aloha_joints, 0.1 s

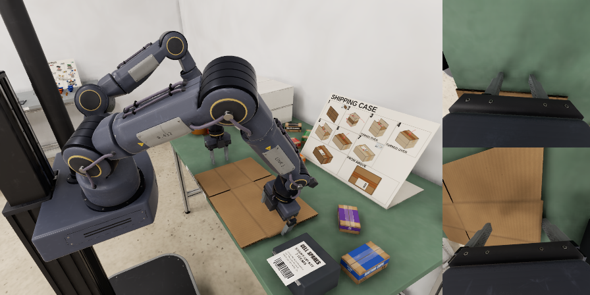R joints 31 57 10 88 -13 36 -15, 485 -283 37, 0 35 -94, -1 -94 -35, 110. L joints -13 67 -20 92 4 24 90, 489 154 14, -1 -5 -100, 100 -1 0, 55. Torso joints 584. Base. Camera 131 -784 621, 32 82 -48, 91 -41 -9
[-0.219, 1.167, -0.352, 1.611, 0.071, 0.414, 1.567, 0.50, 0.544, 0.991, 0.171, 1.533, -0.225, 0.633, -0.263, 1.00, 0.584, 0.000, 0.000, 0.000]

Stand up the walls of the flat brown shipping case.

[-0.221, 1.169, -0.352, 1.611, 0.072, 0.410, 1.569, 0.50, 0.600, 1.012, 0.247, 1.523, -0.176, 0.672, -0.316, 1.00, 0.584, 0.000, 0.000, 0.000]
